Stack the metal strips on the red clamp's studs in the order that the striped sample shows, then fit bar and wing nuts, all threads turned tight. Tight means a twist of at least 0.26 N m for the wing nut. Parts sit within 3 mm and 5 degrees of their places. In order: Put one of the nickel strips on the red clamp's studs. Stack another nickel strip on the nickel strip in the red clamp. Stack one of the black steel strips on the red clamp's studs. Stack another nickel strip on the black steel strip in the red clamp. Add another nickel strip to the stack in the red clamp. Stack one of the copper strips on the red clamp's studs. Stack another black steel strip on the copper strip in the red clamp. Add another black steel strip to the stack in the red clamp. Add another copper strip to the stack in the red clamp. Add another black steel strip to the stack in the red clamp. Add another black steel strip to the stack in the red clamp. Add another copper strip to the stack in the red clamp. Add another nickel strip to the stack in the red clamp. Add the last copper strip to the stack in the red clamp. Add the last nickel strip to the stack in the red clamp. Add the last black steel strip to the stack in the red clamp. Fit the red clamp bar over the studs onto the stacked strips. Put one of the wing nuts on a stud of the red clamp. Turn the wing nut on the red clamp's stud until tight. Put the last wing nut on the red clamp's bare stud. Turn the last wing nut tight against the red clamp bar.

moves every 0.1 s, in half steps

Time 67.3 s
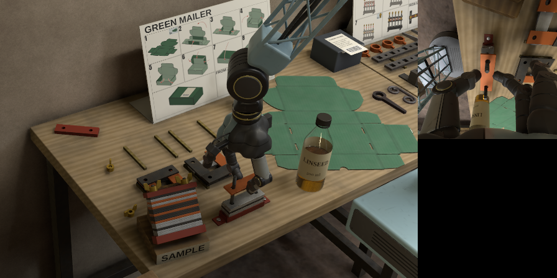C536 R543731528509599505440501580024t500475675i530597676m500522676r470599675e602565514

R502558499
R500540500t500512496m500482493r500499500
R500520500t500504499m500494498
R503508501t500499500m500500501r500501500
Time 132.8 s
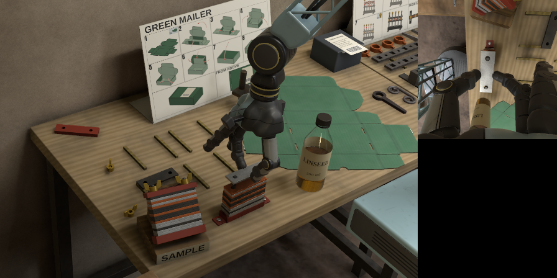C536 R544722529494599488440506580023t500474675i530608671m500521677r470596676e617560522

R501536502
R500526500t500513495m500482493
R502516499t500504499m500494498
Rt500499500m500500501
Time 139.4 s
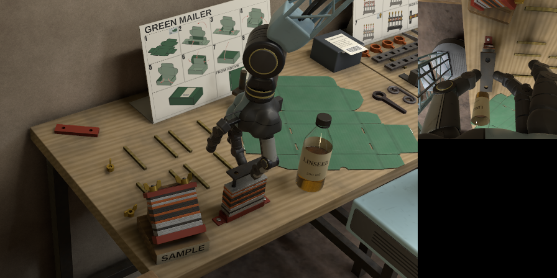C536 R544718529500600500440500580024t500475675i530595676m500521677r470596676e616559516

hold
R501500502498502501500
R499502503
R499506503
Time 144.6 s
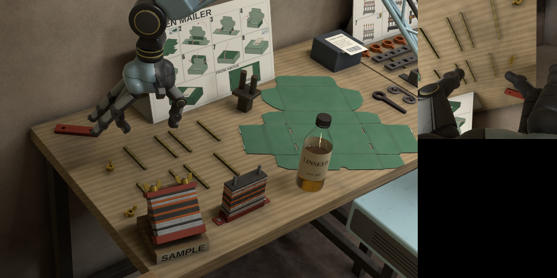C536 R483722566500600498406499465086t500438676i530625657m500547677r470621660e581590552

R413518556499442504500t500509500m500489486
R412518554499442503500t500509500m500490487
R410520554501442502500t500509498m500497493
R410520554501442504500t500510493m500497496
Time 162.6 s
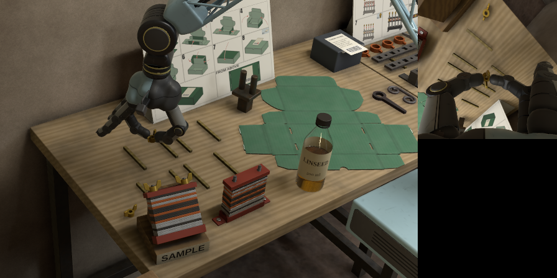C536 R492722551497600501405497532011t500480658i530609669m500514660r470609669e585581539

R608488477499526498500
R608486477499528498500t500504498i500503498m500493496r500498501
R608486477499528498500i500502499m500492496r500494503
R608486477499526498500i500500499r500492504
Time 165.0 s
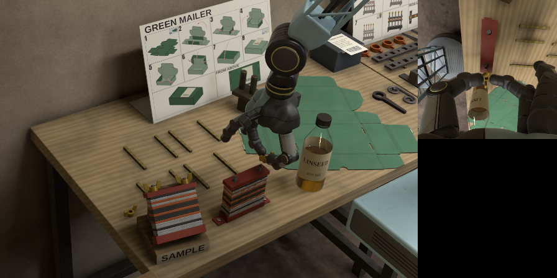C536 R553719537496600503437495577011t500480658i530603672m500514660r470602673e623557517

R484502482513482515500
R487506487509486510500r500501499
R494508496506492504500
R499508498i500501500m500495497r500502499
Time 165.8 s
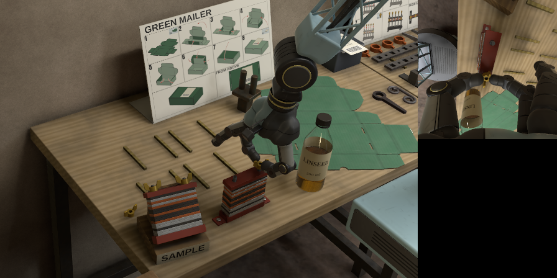C536 R550722534488599510430484570010t500481658i530604672m500513660r470604672e622557514

Ri500502499r500502499
Rt500502499i500502499r500502499
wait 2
Rt500501499m500498499
R502500499497502499500t500501500m500500501
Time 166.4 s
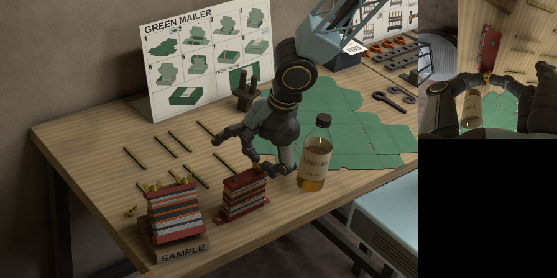C536 R550722534488599510430484570010t500480658i530606670m500513660r470606671e622557514

R502500499497504499500t500499500m500501500
R502498499497504497500m500501500
R501496497497504497500t500498500m500502499
R501494497496506495500t500498500
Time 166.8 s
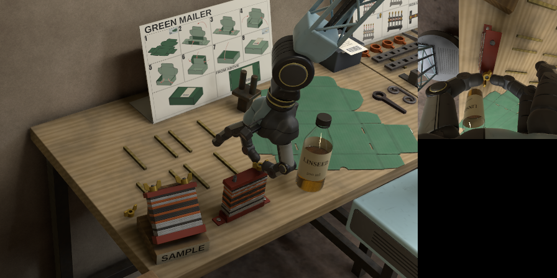C536 R550722534490599508432488572012t500479658i530606670m500515659r470606671e622557515

R505494496496506495500t500495500i500506496m500506500r500506496
R506492494494506494500t500492500i500512492m500509501r500512492
R510492491494508494500t500489501i500513491m500512501r500514490
R511490490494508496500t500489500i500511492m500512500r500511491
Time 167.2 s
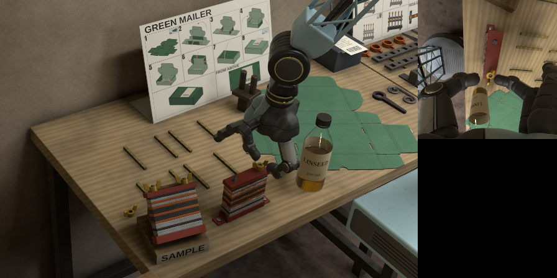C536 R552720532495600505436493576031t500471658i530618662m500526660r470618662e622557515

R511490488496506495500t500488503i500507494m500512501r500507494
R511490488494506496500t500488508i500505496m500512506r500505496
R508492491494506494500t500488513m500511511
R509494495494506496500t500490515m500507513
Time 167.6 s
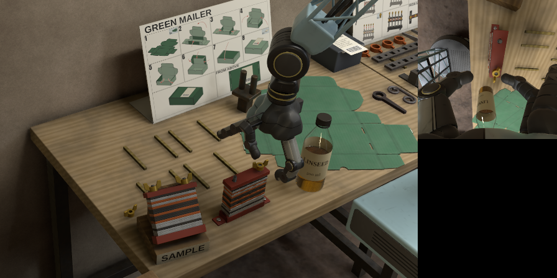C536 R554718530499600501439499579061t500456668i530625657m500541669r470625657e624557515

R519496500497504497500t500495509m500507510
R532498500
R541500491t500498501
R544502475t500501499m500500501
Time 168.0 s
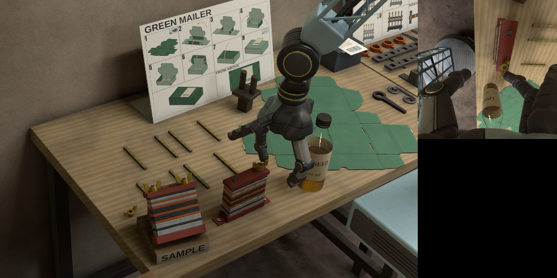C536 R560718529500600500440500580071t500452676i530625657m500546676r470625657e628556513

R529500459
R509500449t500501499m500497500
R477500455m500496500
R457502470m500495500
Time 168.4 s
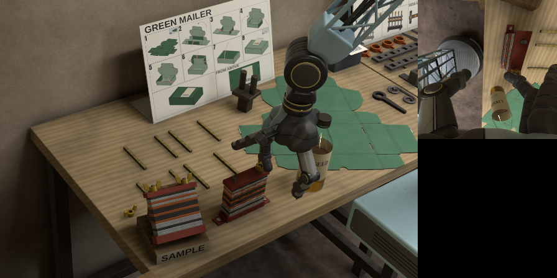C536 R560718519499600500440499580070t500452675i530624657m500546677r470625657e630555510

R448502496
R452502522
R472500543
R496500552m500502500
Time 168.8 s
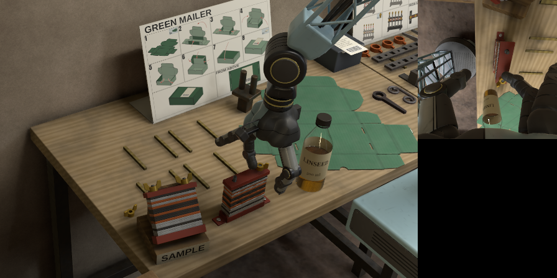C536 R553718524500600500440500580066t500452675i530624657m500542677r470625657e623557513

R523500545m500503500
R543500530m500504500
R552500504m500505500
R550500480m500503500
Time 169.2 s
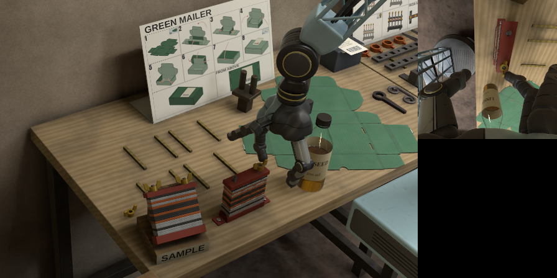C536 R561718528499600500440500580072t500452675i530624657m500548677r470625657e628556514

R530502457
R506500448m500498500
R477500455m500496500
R457500470m500495500
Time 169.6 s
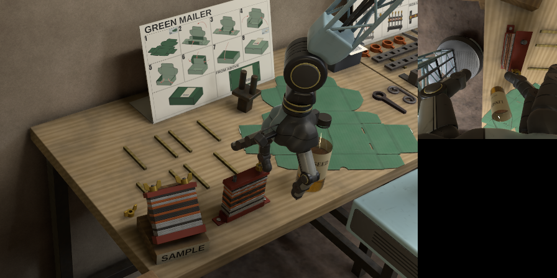C536 R560718519499600500440499580072t500452675i530624657m500547677r470625657e630555510

R449502498m500495500
R453502524
R472500543
R496500552m500502500
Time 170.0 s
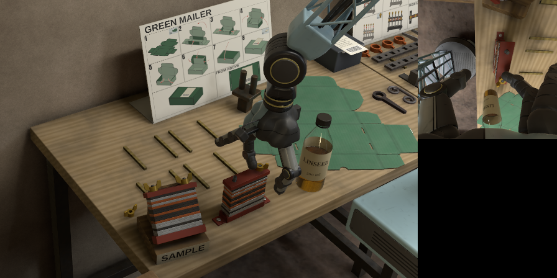C536 R552718524500600500440500580066t500452675i530624657m500542677r470625657e623557514

R525500544m500503500
R545502529m500504500
R553500502m500505500
R548500478m500503500
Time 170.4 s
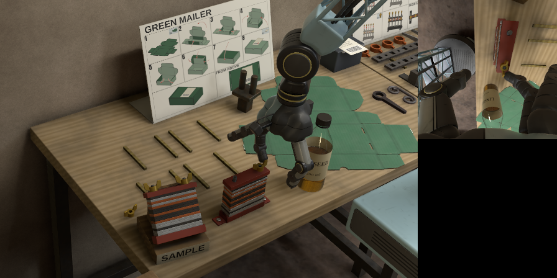C536 R561718528499600500440500580073t500452675i530624657m500548677r470625657e628556514

R528500457
R504500448m500498500
R477500455m500496500
R457500472m500495500
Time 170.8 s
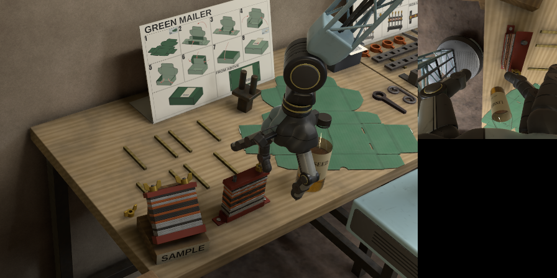C536 R560718519500600501440499580072t500452675i530624657m500547677r470625657e629555511

R449502500m500496500
R453502524m500498500
R474500542
R498500551
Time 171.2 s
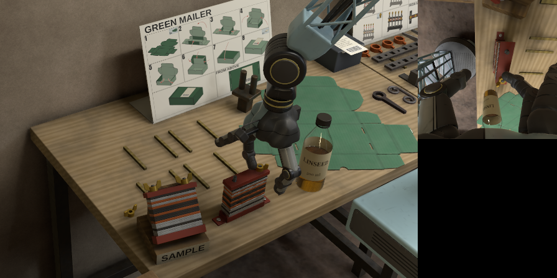C536 R553719524500600500440500580067t500452675i530624657m500542676r470625657e623557514

R526500546m500503501
R545502529
R553500502m500505501
R549500476m500502500
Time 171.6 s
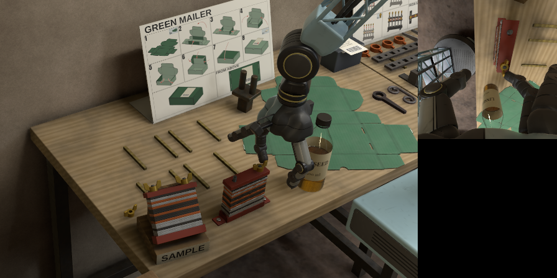C536 R561719528499600500440500580073t500452675i530624657m500548678r470625657e627556514

R528500455
R502500447m500497499
R475502456m500496499
R455502472m500495499
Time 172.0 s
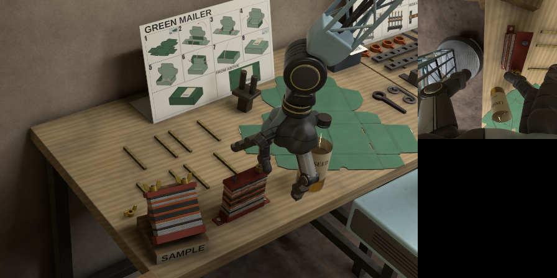C536 R560719519500600501440499580071t500452675i530624657m500546677r470625657e629555511

R448500500
R454500526
R475500546
R498502553
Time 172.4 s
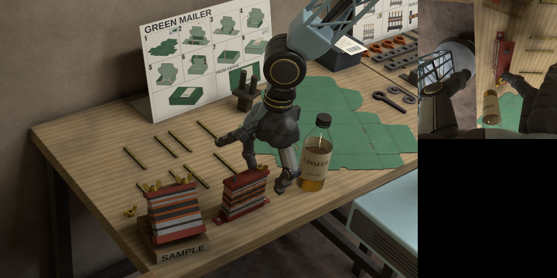C536 R553719525500600500440500580067t500452675i530624657m500543676r470625657e623557514

R523502545m500503501
R537504530
R539504502m500504501
R533502479
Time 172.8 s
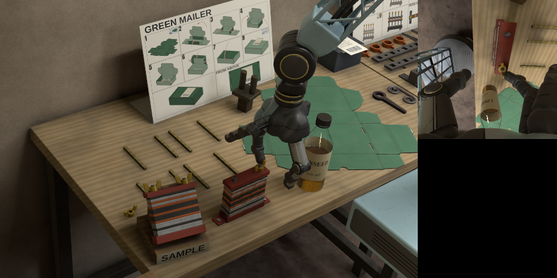C536 R559720529499600500440500580074t500452675i530624657m500549677r470625657e626556515

R530500463
R531500460m500494500
R528502464m500485499
R526502469m500476499
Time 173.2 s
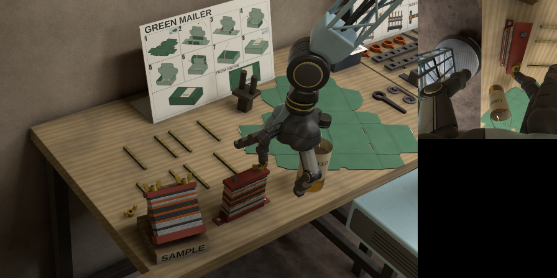C536 R564720523499600501440499580096t500453675i530624657m500572676r470625657e630555511

R520502477m500467499
R515500482m500458499
Rm500450498
R512500486m500444496
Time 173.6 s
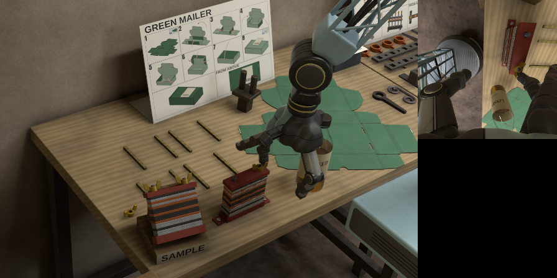C536 R564720522499600500441499580100t500453675i530624657m500576675r470625657e631555511

Rm500439494
Rm500435492
Rm500430490
Rm500429489
hold
